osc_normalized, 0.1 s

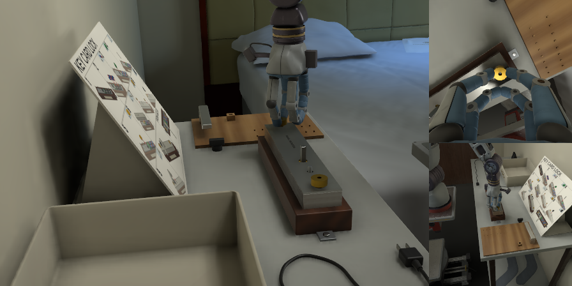R 644 -149 881, 0 0 -100, -51 -86 0, 16, tips 18 -16 145, 18 16 145, -18 5 142, -18 -4 141. Camera 855 799 1205, -6 -93 -36, -99 9 -5

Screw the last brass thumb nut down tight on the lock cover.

[0.016, 0.014, 0.003, 0.001, 0.003, -0.344, 0.98, 0.000, 0.000, 0.000, 0.000, 0.000, 0.000, 0.000, 0.000, 0.000, 0.000, 0.000, 0.000]
